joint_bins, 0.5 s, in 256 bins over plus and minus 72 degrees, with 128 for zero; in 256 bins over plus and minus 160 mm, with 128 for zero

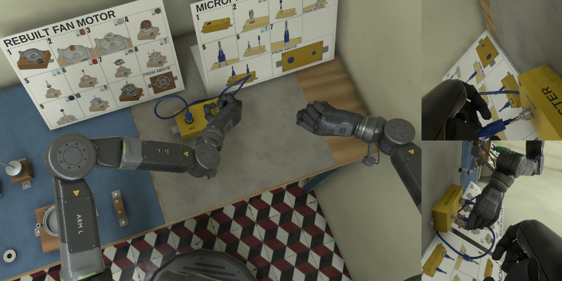R joints 123 55 -124 83 10 49 17, 621 -195 968, 74 54 -40, -51 84 19, 12, tips 17 28 107, 17 66 108, 6 43 74, -10 40 66, -22 39 59. L joints 118 20 -120 106 17 -62 35, 638 38 899, 83 42 -38, -45 89 0, 12, tips 17 -28 107, 17 -67 108, 7 -43 74, -10 -40 66, -22 -39 60. Torso joints 168. Base. Camera 200 4 1876, 31 4 -95, 14 -99 0

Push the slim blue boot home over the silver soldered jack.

128 128 128 128 128 128 128 34 128 128 128 128 128 128 128 128 128 128 128 128 128 128 128 128 128 128 128 128 128 128 10 128 124 128 128 134 128 128 128 128 128 128 128 128 128 128 128 128 128 128
